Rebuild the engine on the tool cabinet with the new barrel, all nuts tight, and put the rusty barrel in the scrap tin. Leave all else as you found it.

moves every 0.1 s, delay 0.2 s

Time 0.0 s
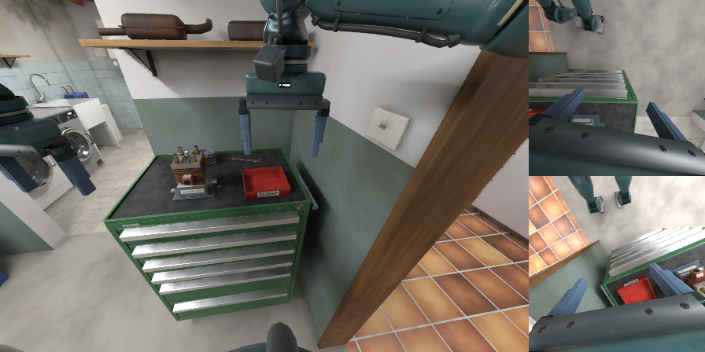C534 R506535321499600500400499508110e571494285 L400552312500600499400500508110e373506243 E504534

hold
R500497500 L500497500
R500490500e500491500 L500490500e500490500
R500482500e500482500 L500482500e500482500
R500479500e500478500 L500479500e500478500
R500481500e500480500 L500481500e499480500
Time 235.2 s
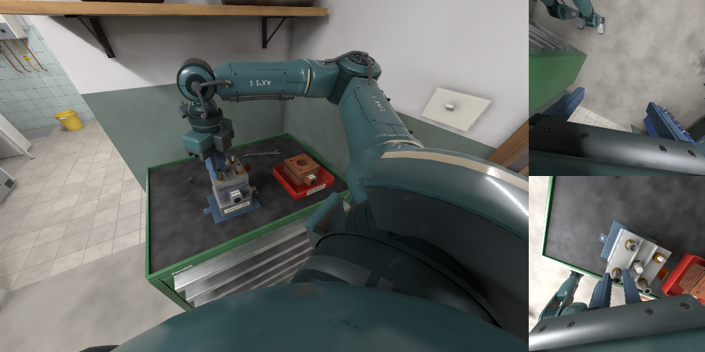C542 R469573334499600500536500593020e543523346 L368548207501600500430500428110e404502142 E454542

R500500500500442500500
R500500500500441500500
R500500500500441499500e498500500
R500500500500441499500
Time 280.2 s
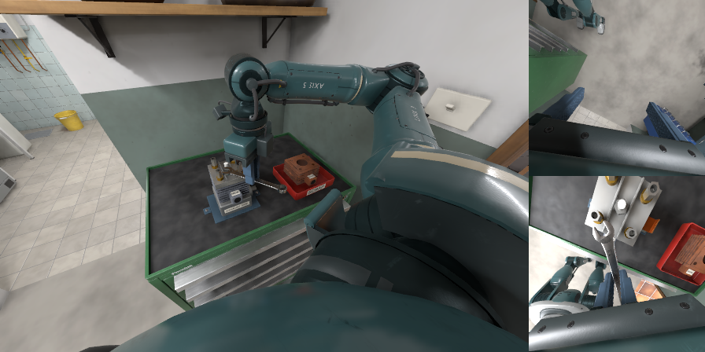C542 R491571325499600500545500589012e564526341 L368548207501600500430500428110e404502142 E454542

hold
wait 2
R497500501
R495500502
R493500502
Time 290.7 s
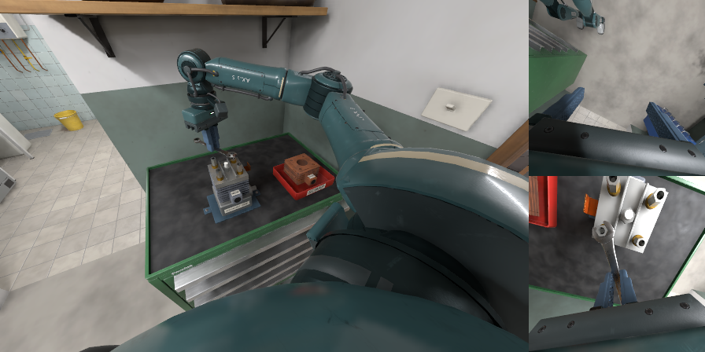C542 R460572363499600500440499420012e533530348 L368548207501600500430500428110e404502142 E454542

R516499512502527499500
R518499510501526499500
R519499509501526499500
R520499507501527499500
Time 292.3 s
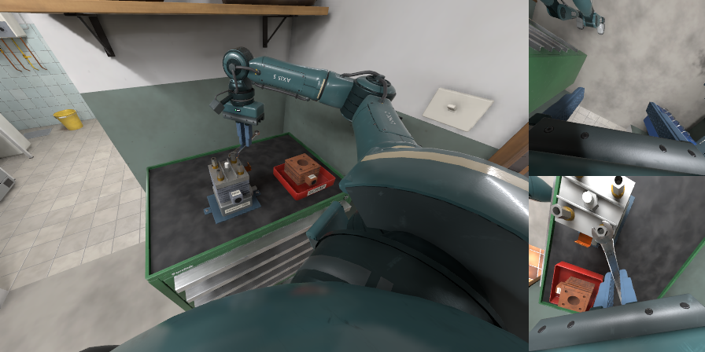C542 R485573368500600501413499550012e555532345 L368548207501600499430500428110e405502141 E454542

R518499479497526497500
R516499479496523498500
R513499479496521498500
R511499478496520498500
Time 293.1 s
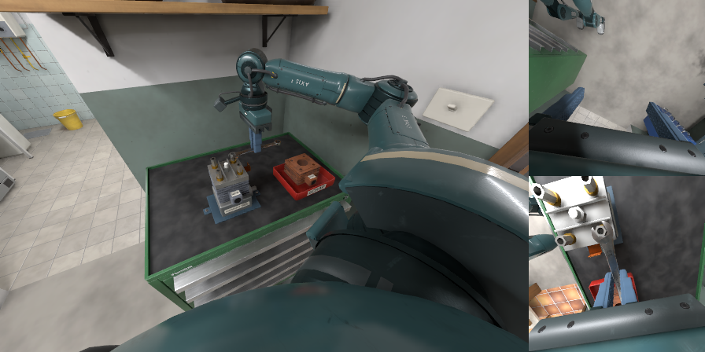C542 R493573360500600501459499591012e564533341 L368548206501600499430500428110e404502141 E454542

R504499475495518499500
R503499479495512499500
hold
hold
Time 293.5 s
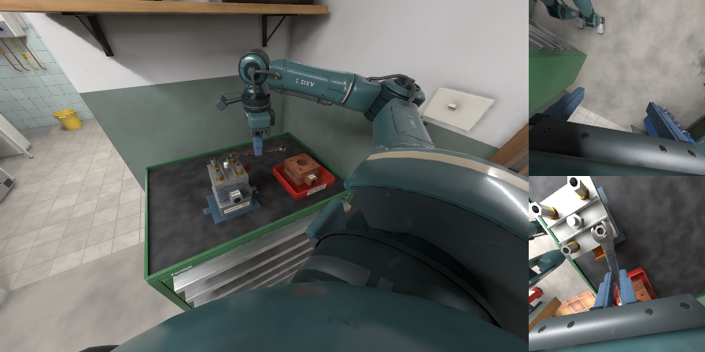C542 R494572356500600500482500598013e566532340 L368548206501600499430500428110e404502140 E454542

R501499483495505499500
R501499481495508499500
R501499480495509500500
R500499480495508500500
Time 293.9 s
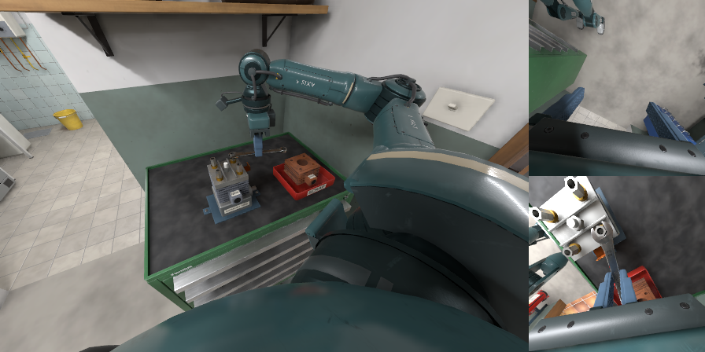C542 R494572355500600500486500599013e566532340 L368548206501600499430500428110e404502140 E454542

R500499480495508500500
R500498480495508500500
R499498480495508500500
R499498480495508500500
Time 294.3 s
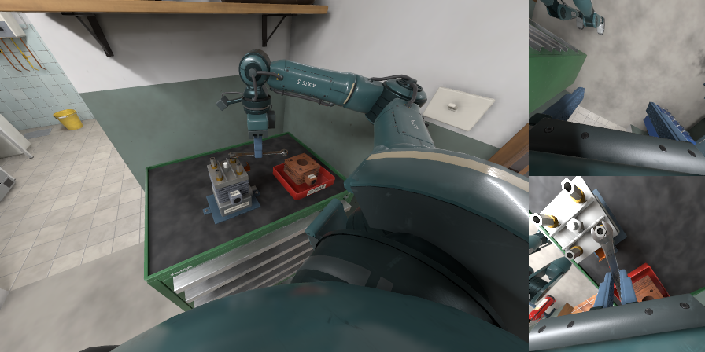C542 R494572353500600500494500600013e567532340 L368548206501600499430500428110e404502140 E454542

R498498479495509500500
R500497496501499500500
hold
hold
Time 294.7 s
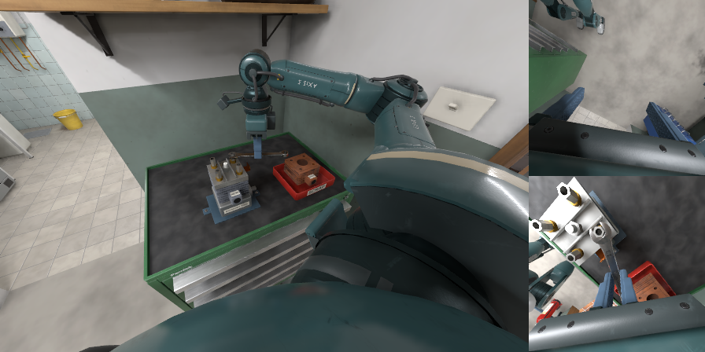C542 R494572352499600500502500600013e567532339 L368548206501600499430500428110e404502140 E454542

R500498495498502500500
hold
hold
R500498498498498501500
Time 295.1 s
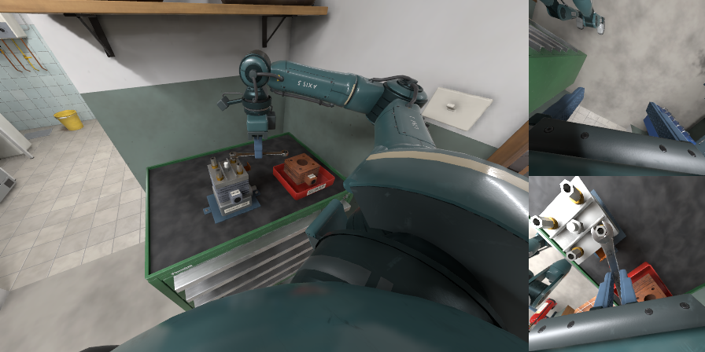C542 R495572353500600502497498600012e567532340 L368548207501600499430500428110e404502141 E454542

R500498500498494501500
R504498502499494501500
R508499503
R507499501
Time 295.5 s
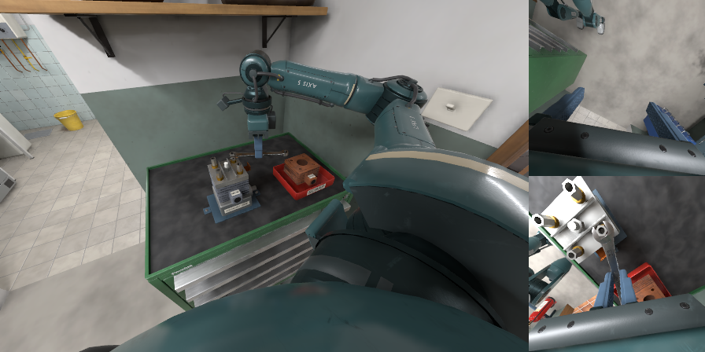C542 R495572354499600501493499600012e568532340 L368548207501600499430500428110e404502142 E454542

hold
hold
R505489501
R509479503499498500500
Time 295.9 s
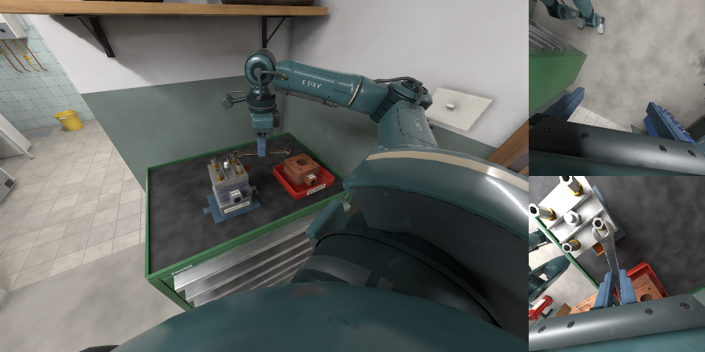C542 R497572355499600501492499600012e569533340 L368548207501600499430500428110e404502142 E454542

R506480503499495500500
R500487504500489500500
R490494506501473500500
R481498508501457500500
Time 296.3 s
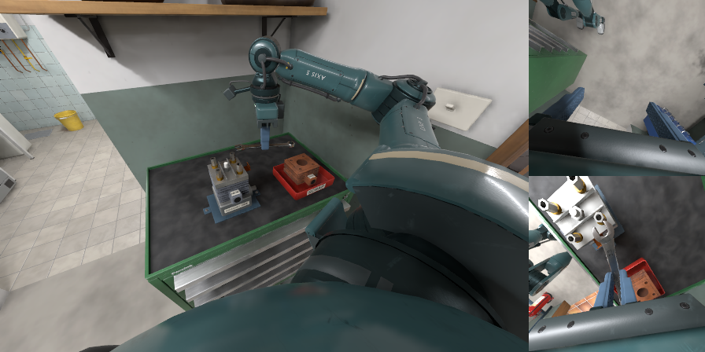C542 R499566356499600499488500599012e569532340 L368548207501600500430500428110e404502142 E454542

R477500510500449500500e477494509
R475500511500446500500
R476500510500446501500
R479501508500451501500
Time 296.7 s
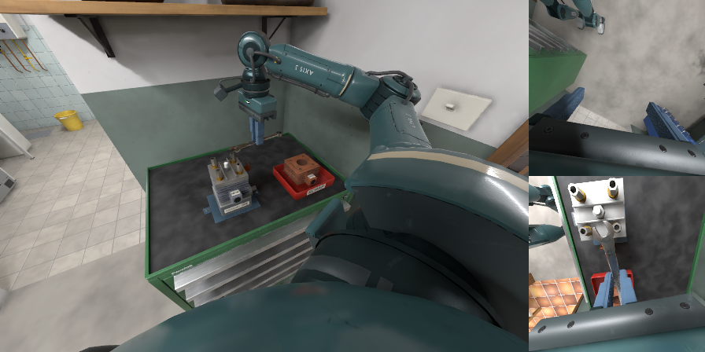C542 R493564360499600500437500578012e563530342 L368548207501600499430500428110e404502142 E454542

R485507505501466501500
R492513502501481500500
R498517499500492500500
R500516498
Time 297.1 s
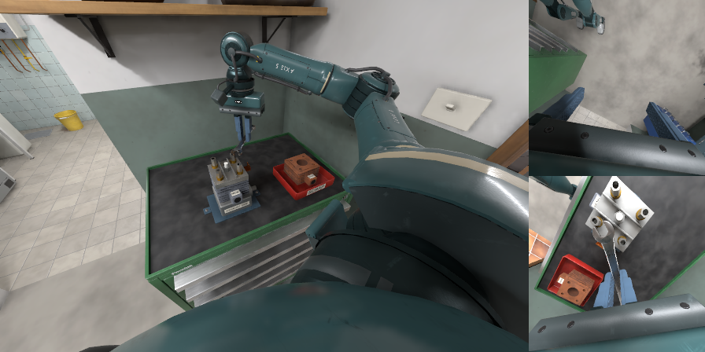C542 R484566363499600500402499521012e554530345 L368548207501600499430500428110e404502142 E454542

R501510498
R500503499
R500500500500500500500
hold
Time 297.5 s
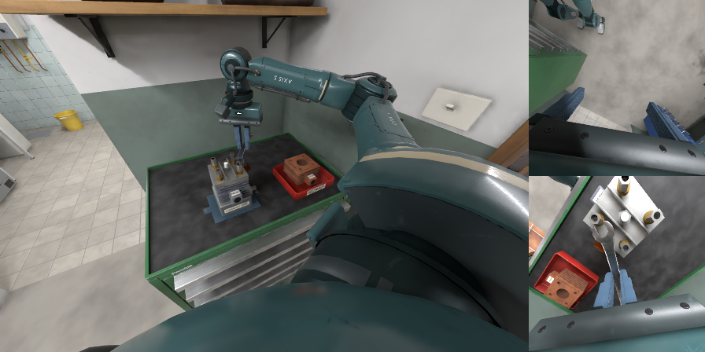C542 R483572363499600500401499514012e555532345 L368548207501600500430500428110e404502142 E454542

hold
R501500497
R502501493
R503501490
R502500490500500499500
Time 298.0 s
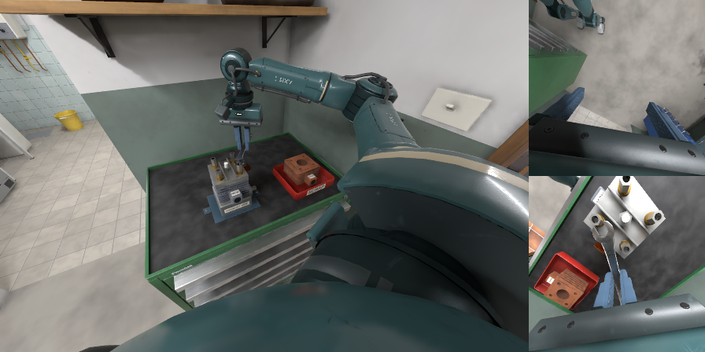C542 R483572362499600500401499514012e555532345 L368548207501600499430500428110e404502142 E454542

R502500494
hold
R501500500500499500500
hold
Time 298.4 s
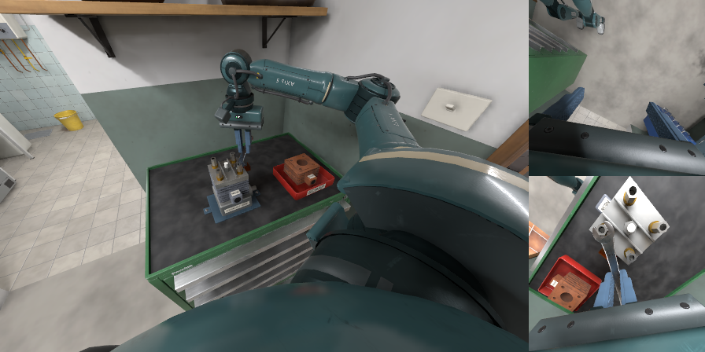C542 R484572359499600500401499515012e556532345 L368548207501600499430500428110e404502142 E454542

R502500500500501500500
R508500498500510500500
R514500497500519499500
R517500495500523499500
R519500493499525499500
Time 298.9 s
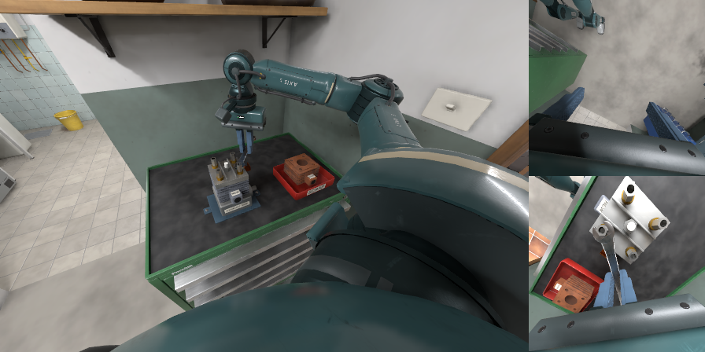C542 R486572358499600500403499524012e558533344 L368548207501600499430500428110e404502142 E454542

R519500491499525498500e515499494
R518500489499525498500e514498494
R517500486499526498500
R517500485498526498500
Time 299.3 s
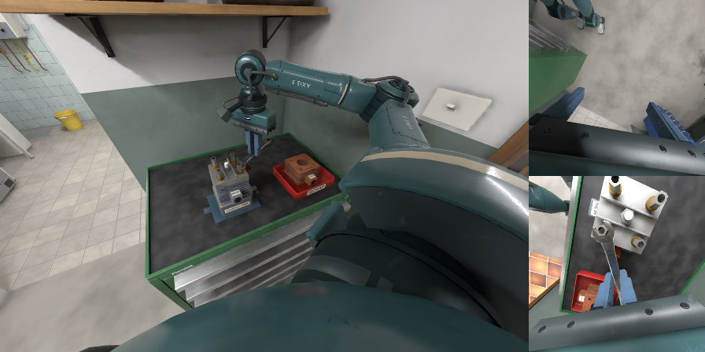C542 R492572355499600500418499557012e564533342 L368548207501600499430500428110e404502141 E454542

R515500483498525498500
R514500481498525498500
R512500479498525498500
R511500478497525499500
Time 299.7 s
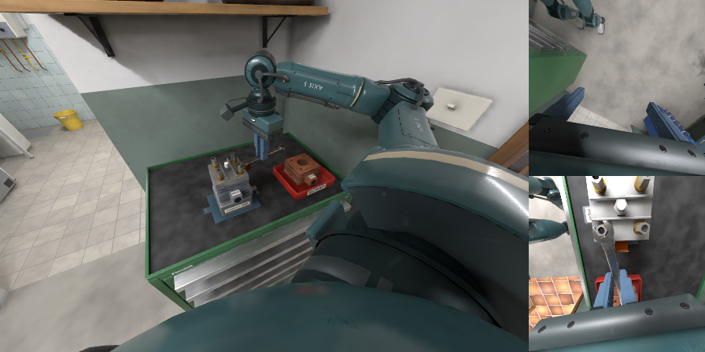C542 R498572350499600500445499583012e570533339 L368548207501600499430500428110e404502141 E454542

R509500476497525499500
R507499475497526499500
R505499474496525499500
R502499474496525499500
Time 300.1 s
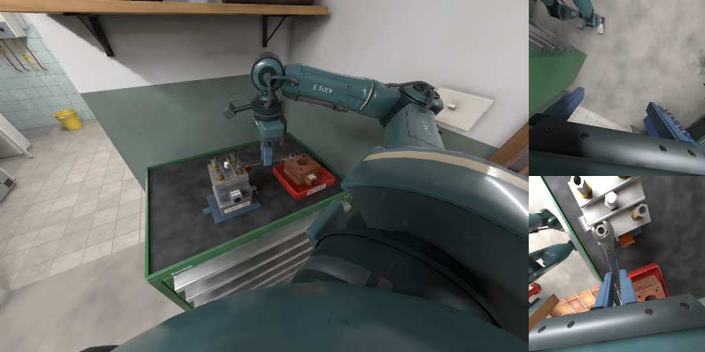C542 R500572344499600500479499598012e574534337 L368548207501600499430500428110e404502141 E454542

R500499473496525500500
R498499472496526500500
R495499472496526500500
R492499472496525501500
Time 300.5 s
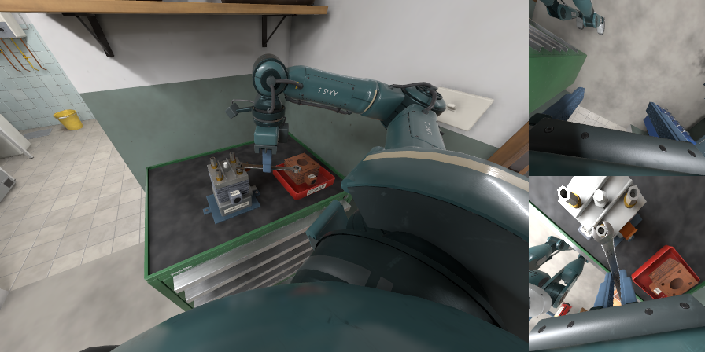C542 R501572337499600500515500599012e574534336 L368548206501600499430500428110e404502141 E454542

R489499473496525501500e493495504
R487499473496525501500e492494505
R486499476496522502500
R486499478496519502500
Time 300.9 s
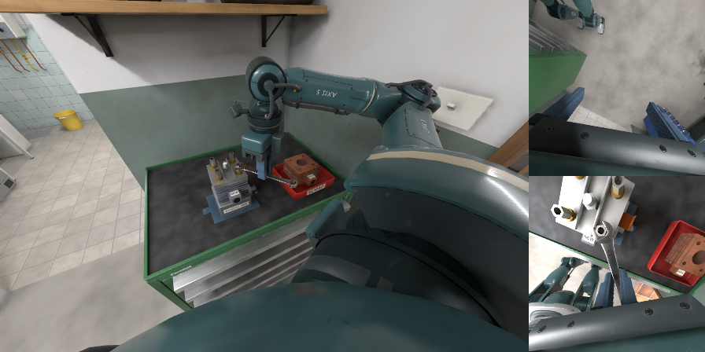C542 R498572330499600500550501587012e572533337 L368548206501600499430500428110e403502141 E454542

R485499480496518502500
R483499480496518503500
R482499481496518503500
R480499482496518503500
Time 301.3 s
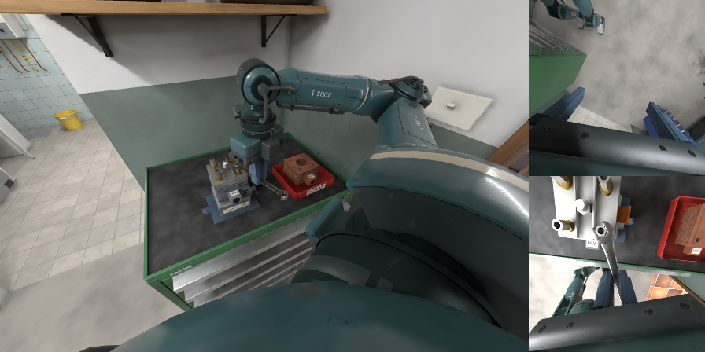C542 R495572326498600500572501570012e568531339 L368548206501600499430500428110e403502141 E454542

R479499484497517503500
R479499485497516504500
R481499487497511504500
hold
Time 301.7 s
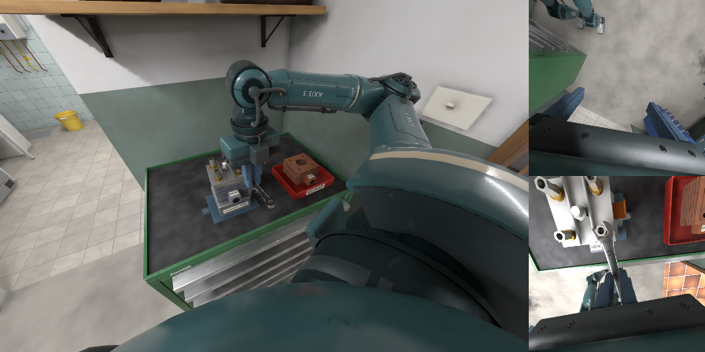C542 R491572323498600500586501551012e562530341 L368547207500600499430500428110e403502141 E454542

hold
R486499490497502504500
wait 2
R485499490497504504500
R483499490497506504500
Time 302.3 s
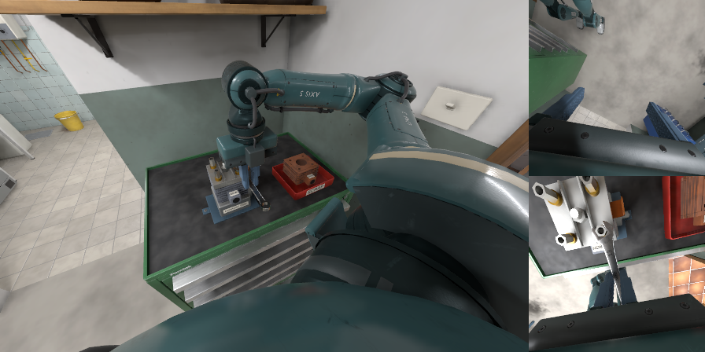C542 R490572322498600500589502545012e561530342 L368547207500600499430500428110e403502141 E454542

R482499490497507504500
R496499498500500500500
R497499498500498500500
hold
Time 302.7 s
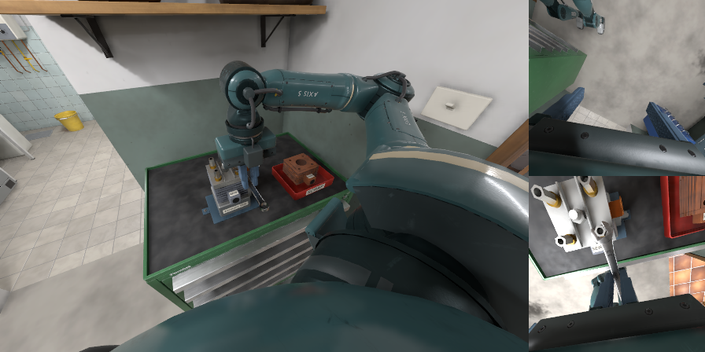C542 R489572322499600500591501542013e559530342 L368547206500600499430500428110e402502141 E454542

R495499497
hold
hold
R498499498499498502500
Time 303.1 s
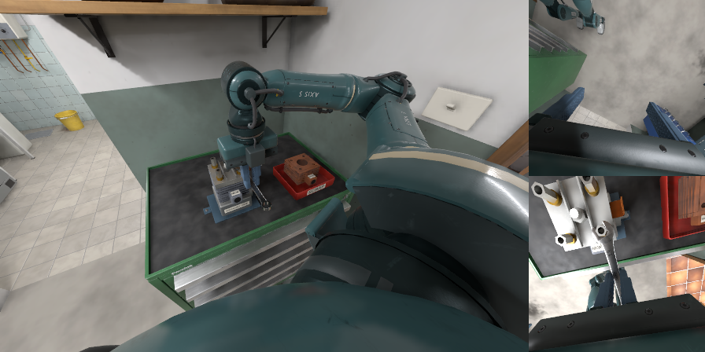C542 R491572323500600501590499545012e561530343 L368548207501600499430500428110e403502141 E454542

R501499499499494502500
R505499496
R507499493
R504499494500498500500
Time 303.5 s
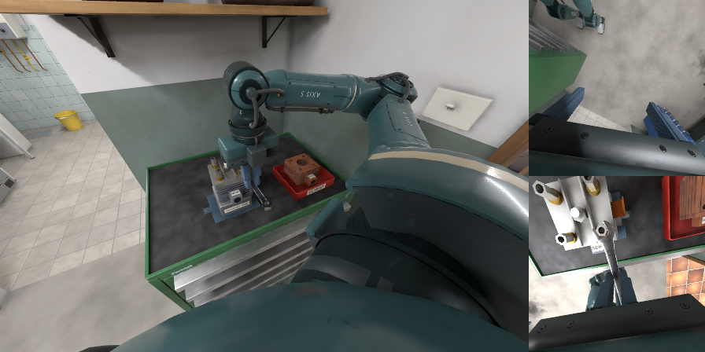C542 R491572323499600501588500547012e563530342 L368548207501600499430500428110e404502142 E454542

hold
hold
hold
R503489495
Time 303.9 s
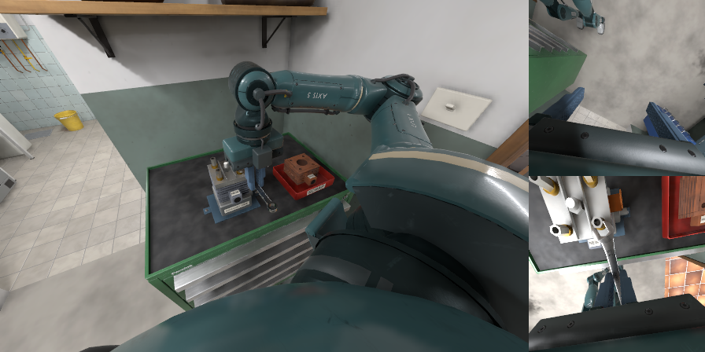C542 R493572322499600501587500549012e564531342 L368548207501600499430500428110e404502142 E454542

R506479492
R503480494500496501500
R498488499500490500500
R489495507500475500500
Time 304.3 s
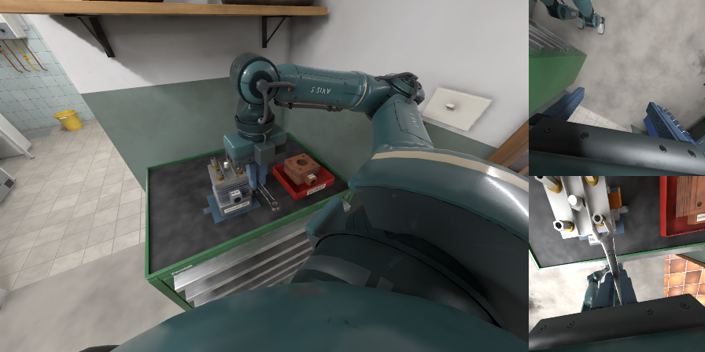C542 R495568320499600501587501550012e565530341 L368548207501600499430500428110e404502142 E454542

R479498514500460500500
R473499517500450500500e478498508
R471500517501446500500e475496507
R471500517501444500500
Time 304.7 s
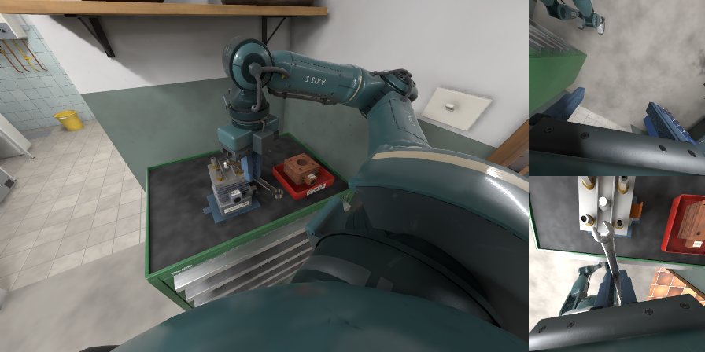C542 R490565322499600500564501577012e560529343 L368548207501600499430500428110e404502142 E454542

R472500518501444500500
R472500518500444500500
R472499518500444501500
R471499518500444501500e476501503
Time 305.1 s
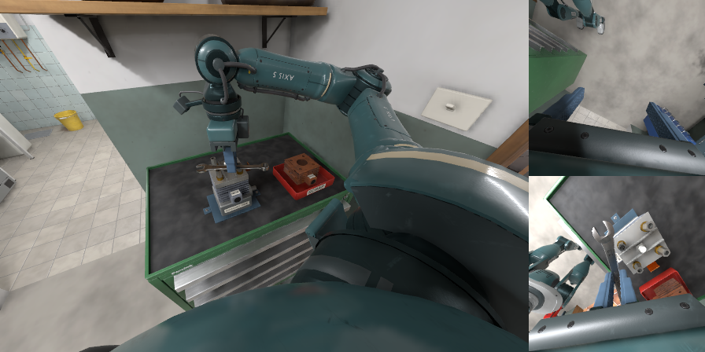C542 R478564330499600500488499599012e549528346 L368548207501600500430500428110e404502142 E454542

R471500518501444500500e476499502
R471500517501443500500e475500501
R471500517501443500500e475501500
R472499518500444500500e475501499
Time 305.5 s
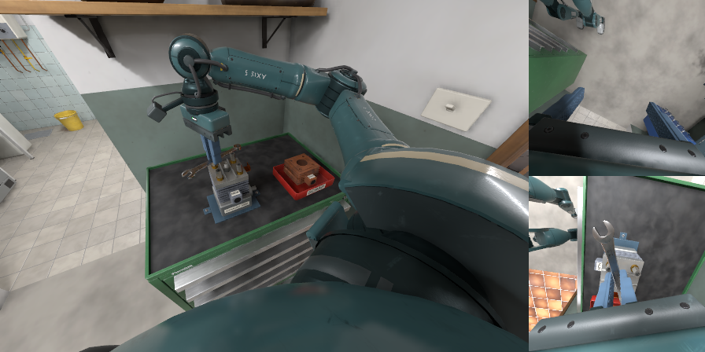C542 R466565338499600500419499558012e538529347 L368548207501600499430500428110e404502142 E454542

R472499518500445500500e474501498
R471500517501444500500e473498496
R471500517501444501500
R473499517500447501500
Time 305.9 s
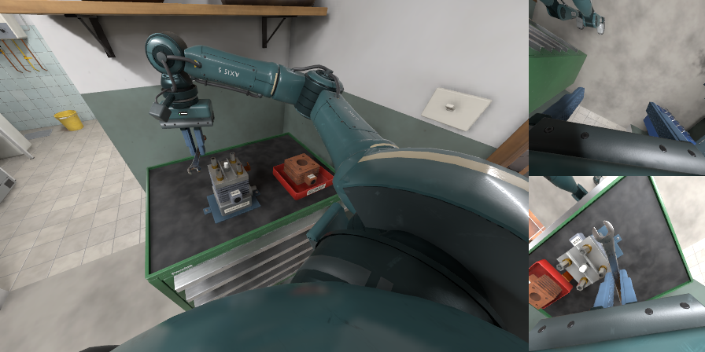C542 R454564345499600500402499479012e526529347 L368548207501600499430500428110e404502142 E454542

R477500515501452500500
R485507510501467500500
R493513505501482500500
R499517502500492500500
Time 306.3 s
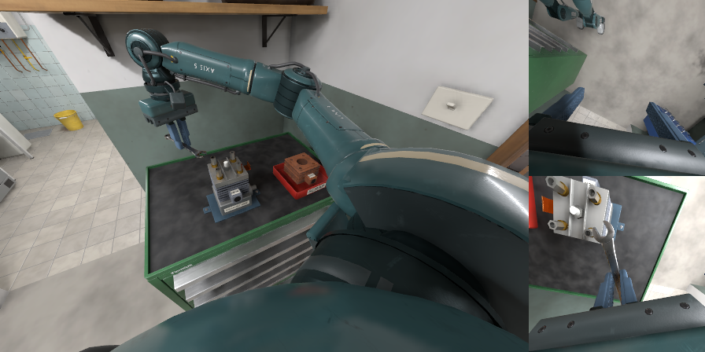C542 R442564353499600500445499416012e514528345 L368547207501600500430500428110e404502142 E454542

R501516500
R502510500
hold
R500500500
